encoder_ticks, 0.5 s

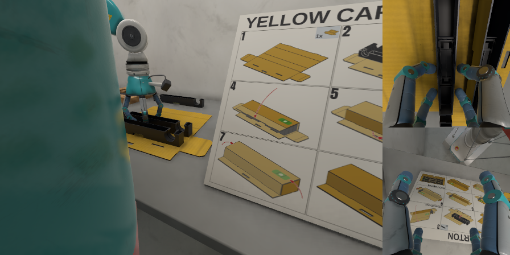R joints 117 34 -68 87 118 -101 -6, 382 -14 327, 0 0 -100, 0 100 0, 126, tips 0 -73 123, 72 0 123, 0 72 123, -72 0 123. L joints 55 124 -90 131 -88 49 -82, 216 520 28, -1 0 -100, -18 -98 0, 50, tips 0 32 123, 31 0 123, 0 -31 123, -30 0 123. Torso joints 379. Base. Head 60 26. Camera 124 79 202, 46 78 -43, 86 -51 0
3385,2433,1274,3042,3388,900,1974,126,0,-73,123,72,0,123,0,72,123,-72,0,123,2672,3459,1023,3544,1044,2605,1119,50,0,32,123,31,0,123,0,-31,123,-30,0,123,379,0,0,2048,2727,2341

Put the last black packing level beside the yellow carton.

3385,2433,1274,3042,3388,900,1974,126,0,-73,123,72,0,123,0,72,123,-72,0,123,2672,3459,1023,3544,1044,2605,1119,80,0,47,123,46,0,123,0,-46,123,-46,0,123,379,0,0,2048,2726,2341
